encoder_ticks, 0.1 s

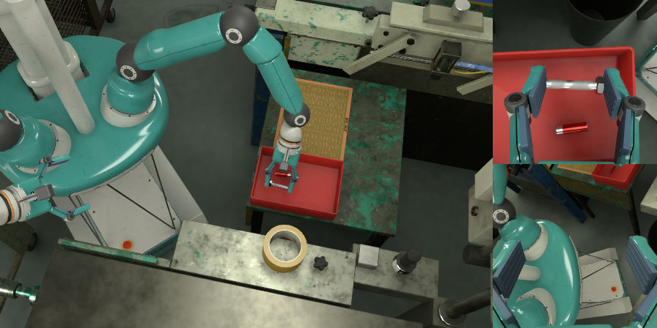R joints -3 6 98 37 84 110, 387 -85 1207, -12 83 -54, 90 -14 -42, 96. L joints 37 36 99 30 35 66, 502 383 824, 35 -41 -84, -76 -65 0, 56. Torso joints 527. Camera 918 -44 2180, -35 26 -90, 55 83 2
2008,2115,3158,2474,3005,3300,96,2472,2458,3175,2390,2452,2800,56,527

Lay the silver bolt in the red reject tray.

2008,2116,3157,2474,3005,3301,96,2476,2473,3173,2400,2442,2784,46,527
